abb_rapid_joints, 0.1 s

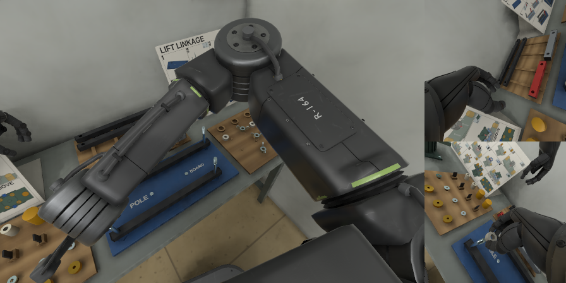R joints 103 -2 -101 120 57 -74 96, 328 154 143, 0 0 -100, 81 58 0, 16, tips 13 23 104, 20 52 105, 5 52 105, -8 35 48, -18 35 43. L joints 129 70 -123 112 88 -54 25, 515 291 223, 0 0 -100, -95 32 0, 27, tips 12 -19 105, 20 -59 105, 6 -59 106, -8 -34 55, -17 -32 50. Torso joints 655. Base. Head -20 50. Camera 125 -23 541, 60 -22 -76, -34 -94 0
T_ROB_R: MoveAbsJ [103.2,-1.6,-101.0,120.4,57.2,-73.6,95.7], vmax, fine, tool0;
T_ROB_R: g_MoveTo 16.4;
T_ROB_R: Set_thumb [13.0,22.9,104.5];
T_ROB_R: Set_index [19.6,51.6,105.5];
T_ROB_R: Set_middle [4.7,52.2,105.3];
T_ROB_R: Set_ring [-8.4,35.0,47.5];
T_ROB_R: Set_little [-18.3,35.3,42.9];
T_ROB_L: MoveAbsJ [128.7,70.1,-123.4,112.5,88.1,-53.9,24.6], vmax, fine, tool0;
T_ROB_L: g_MoveTo 27.0;
T_ROB_L: Set_thumb [12.3,-19.4,104.6];
T_ROB_L: Set_index [20.0,-59.1,105.4];
T_ROB_L: Set_middle [5.7,-58.8,105.5];
T_ROB_L: Set_ring [-7.9,-34.1,55.2];
T_ROB_L: Set_little [-17.5,-32.4,50.0];
Set_torso [655.0];
Set_base [0.0,0.0,0.0];
Set_head [-20.2,49.8];

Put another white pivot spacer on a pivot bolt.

T_ROB_R: MoveAbsJ [100.9,-2.7,-101.1,119.7,55.2,-75.3,96.3], vmax, fine, tool0;
T_ROB_R: g_MoveTo 1.4;
T_ROB_R: Set_thumb [13.1,33.1,102.0];
T_ROB_R: Set_index [19.0,47.2,104.0];
T_ROB_R: Set_middle [5.2,46.8,102.9];
T_ROB_R: Set_ring [-8.5,35.1,47.3];
T_ROB_R: Set_little [-18.0,35.3,42.9];
T_ROB_L: MoveAbsJ [128.7,70.2,-123.4,112.6,88.1,-53.8,24.7], vmax, fine, tool0;
T_ROB_L: g_MoveTo 26.8;
T_ROB_L: Set_thumb [12.5,-19.2,104.6];
T_ROB_L: Set_middle [5.7,-58.1,105.5];
T_ROB_L: Set_ring [-7.9,-34.3,54.7];
T_ROB_L: Set_little [-17.3,-32.3,50.0];
Set_base [0.0,-0.1,0.0];
